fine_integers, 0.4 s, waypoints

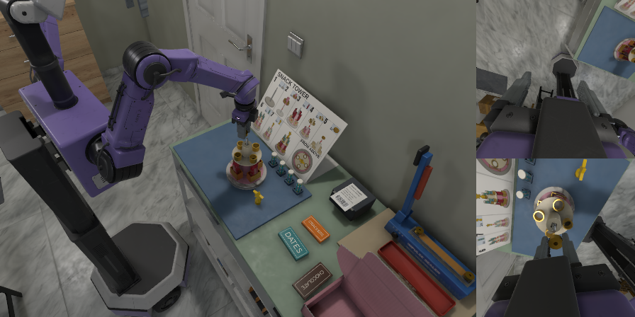R 499 -292 252, 0 0 -100, -94 -34 0, 27. L 443 225 543, 0 0 -100, 0 -100 0, 94. Base. Camera -56 -882 1056, 43 48 -76, 74 -67 0
49893,-29233,25191,-25713,18048,53,2692,44275,22538,54311,-31413,-11,-29,9400,0,0,0

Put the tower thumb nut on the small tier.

50524,-30352,24729,-26043,17642,-2,42,44301,22646,54284,-31417,-1,-26,9400,4,2,1
